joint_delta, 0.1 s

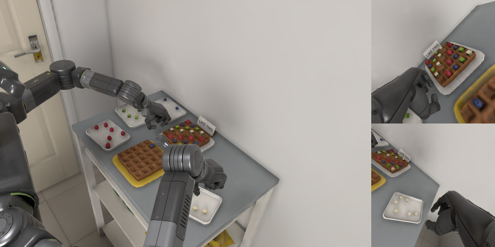R joints 111 66 -82 111 -98 78 -144, 492 -281 173, 0 0 -100, 98 18 0, 12, tips 15 27 125, 15 66 126, 6 44 74, -10 40 66, -22 39 60. L joints 93 39 -85 100 56 -74 61, 576 143 43, 1 1 -100, -100 6 -1, 9, tips 17 -30 106, 17 -65 108, 6 -43 74, -10 -41 65, -21 -39 59. Torso joints 234. Base. Camera 145 -672 827, 44 63 -63, 85 -53 6

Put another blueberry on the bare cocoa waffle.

R499500499500499499500499t500500500i500500500m500500500r500500500l500500500 L500526502412566585345501t500500500i500501500m500500500r500500500l500500501 B500500500
